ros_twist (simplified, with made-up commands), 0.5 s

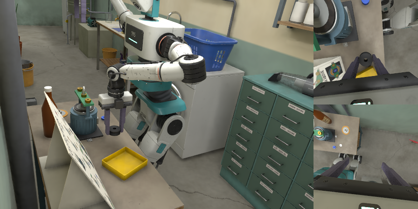R 340 -278 1206, 0 0 -100, 0 -100 0, 128. L 343 299 841, -1 0 -100, -100 -1 1, 51. Base. Camera 699 1192 1432, -47 -77 -43, -87 48 11

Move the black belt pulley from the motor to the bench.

right_twist: {linear: {x: 0.000, y: 0.000, z: 0.000}, angular: {x: 0.00, y: 0.00, z: 0.00}}
right_gripper: {position: 0.128}
left_twist: {linear: {x: -0.004, y: 0.006, z: -0.105}, angular: {x: 0.00, y: 0.00, z: 0.00}}
left_gripper: {position: 0.041}
cmd_vel: {linear: {x: 0.000, y: 0.000}, angular: {z: 0.000}}
